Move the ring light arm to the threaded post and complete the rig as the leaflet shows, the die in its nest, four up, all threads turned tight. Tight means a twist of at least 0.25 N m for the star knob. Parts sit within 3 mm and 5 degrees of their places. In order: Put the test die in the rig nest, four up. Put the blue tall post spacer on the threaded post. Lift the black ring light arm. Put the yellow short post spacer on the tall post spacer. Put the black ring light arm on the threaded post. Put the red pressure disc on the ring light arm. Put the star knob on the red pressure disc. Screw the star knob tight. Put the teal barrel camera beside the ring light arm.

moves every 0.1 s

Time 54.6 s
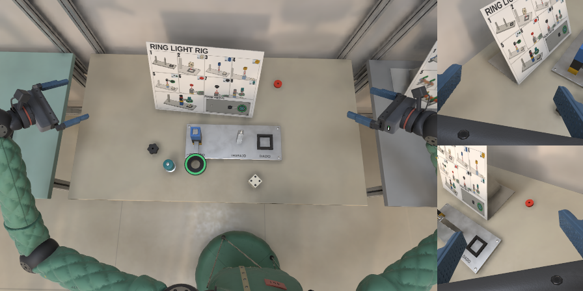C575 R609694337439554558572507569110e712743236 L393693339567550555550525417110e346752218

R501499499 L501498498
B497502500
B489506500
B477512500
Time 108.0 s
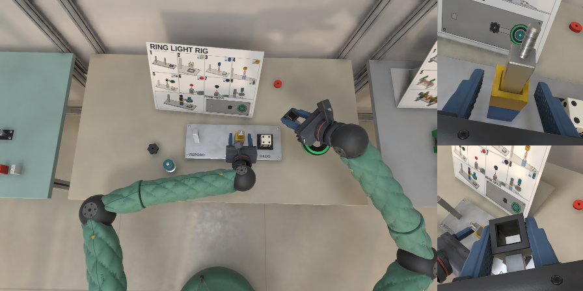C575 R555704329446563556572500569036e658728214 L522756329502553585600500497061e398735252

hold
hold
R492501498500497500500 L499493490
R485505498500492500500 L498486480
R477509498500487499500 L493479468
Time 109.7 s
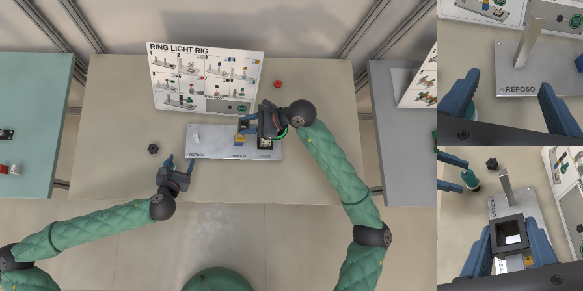C575 R519725327422563503504500600036e631742233 L464748303522554581597499475069e336729211

L448499487500506500500
L447500487499506500500
L448501487499506500500e469489447
L448504488500506500500
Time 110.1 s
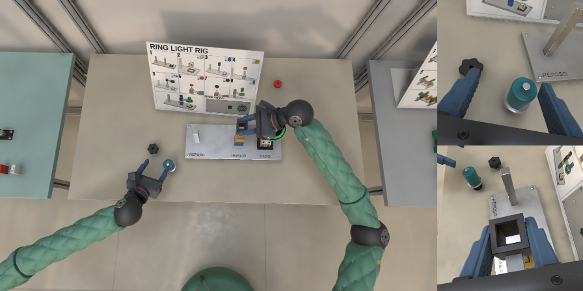C575 R518726327422563502502500600036e630743233 L442748298528555579594500467069e320725187

L448506488500506500500
L449508488499506500500
L451507488500506500500
L461505490500505500500
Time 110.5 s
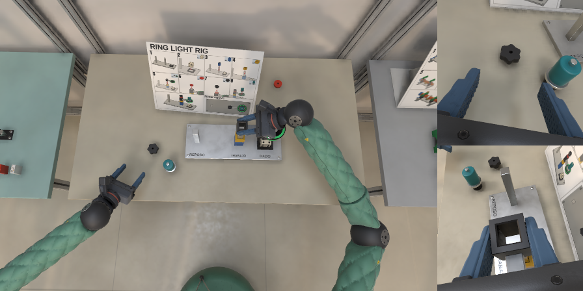C575 R518726327422563502503500600036e630743233 L420752294535555576591499459069e310722163

R502498499 L472504492
L486501496
L496500499500501501500
hold
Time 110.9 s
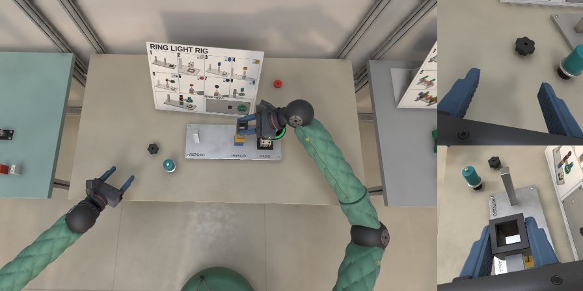C575 R518726327422563502503500600036e630743233 L412753292537555575590500456069e308721156

L501499499500500500500
L501498498
hold
hold
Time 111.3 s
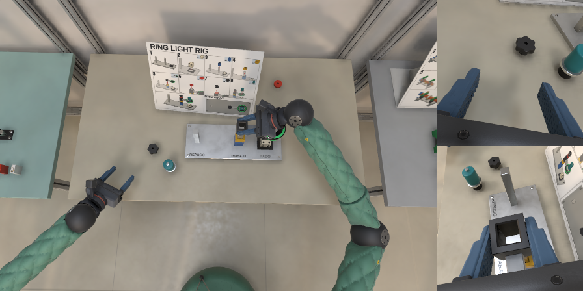C575 R518726327422563502503500600036e630743233 L412753292537555575590499456069e308721155

hold
R502498499 L502498500
R504498499 L503498500
L503498499
hold
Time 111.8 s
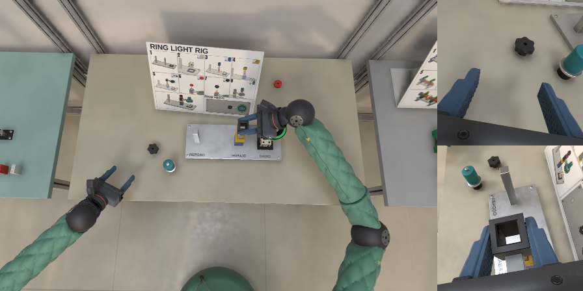C575 R519726327422563502503500600036e630743233 L413753292537555575590499456069e308721156

hold
hold
R501506499
R501513499500500499500
R501516499
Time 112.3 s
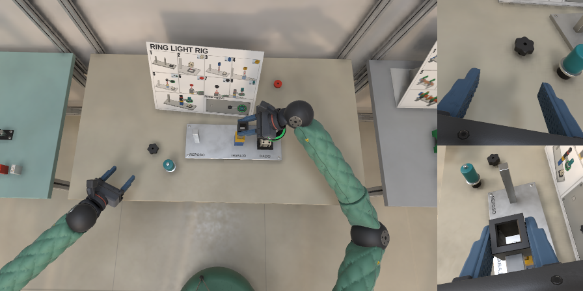C575 R519729327423563502503500600036e631744233 L413753292537555575590499456069e308721156

R501513499
R501514499
R501513498
R501514498
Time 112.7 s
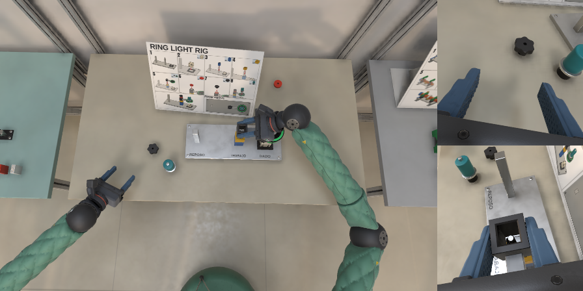C575 R519736327423564502503500600036e631748232 L413753292537555575590499456069e308721156

R501515499
R501517499
R501516499
R501513499
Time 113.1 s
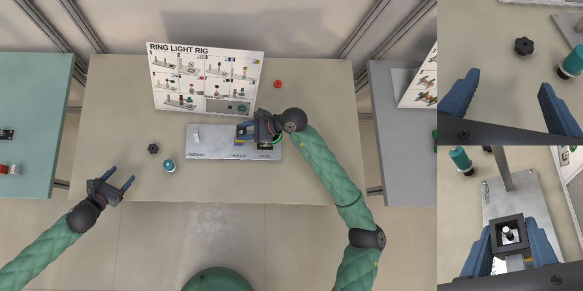C575 R519743327423564502503500600036e632751230 L413753292537555575590499456069e308721156

R501509499500500500526
R501505499
hold
hold
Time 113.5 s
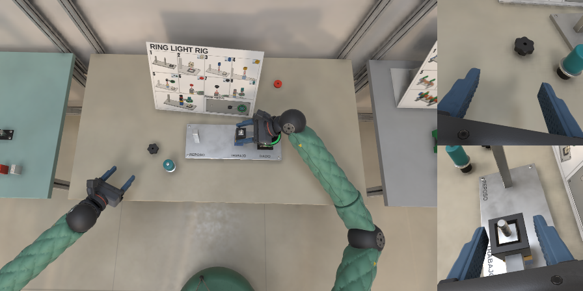C575 R519746327423563502503501600062e632753230 L413753292537555575590499456069e308721156

hold
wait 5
R500498498
hold
hold
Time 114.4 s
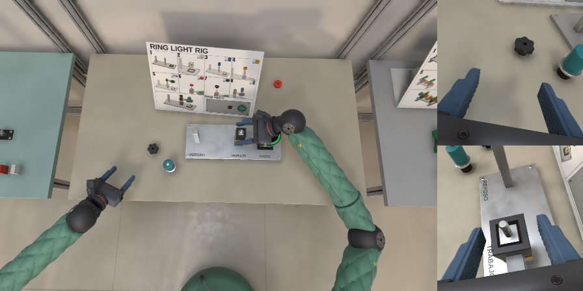C575 R518746327423564502503501600062e632753230 L413753292537555575590499456069e308721156

hold
R509492499
R519485499
R531477503500502501500
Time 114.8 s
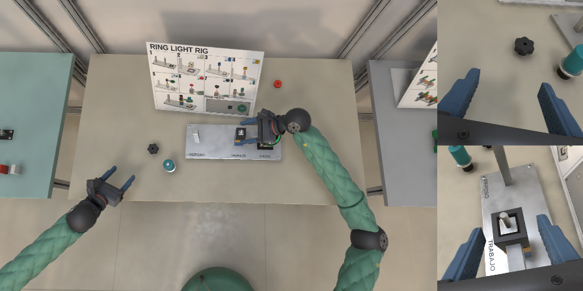C575 R523742327423564502503501600062e634751229 L413753292537555575590499456069e308721156

R538475509500504501500
R540482523501509501500
R538493536501514502500
R537504544500517503500
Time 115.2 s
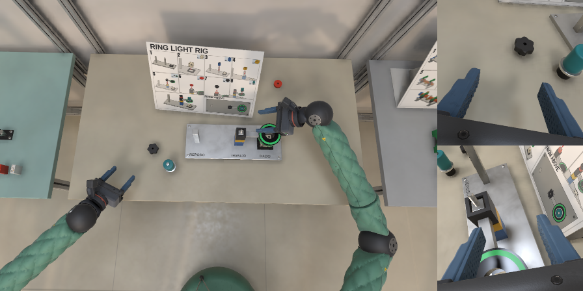C575 R537737336423562511515500599062e638748227 L413753292537555575590500456069e308721156

R535508546501518503500
R533514545501518503500
R533517543502517503500
R532521542502517502500
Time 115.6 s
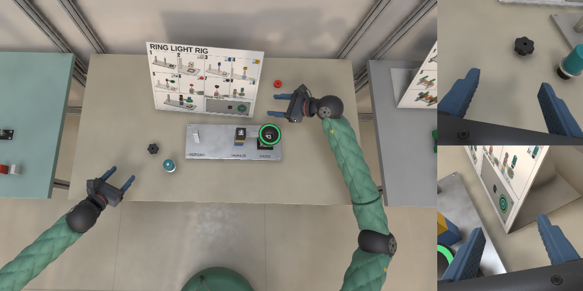C575 R553744357426558533541500591062e639749226 L413753292537555575590500456069e308721156

R532521542502517502500
R532523542502517502500
R533525542502517502500
R530527539502516502500
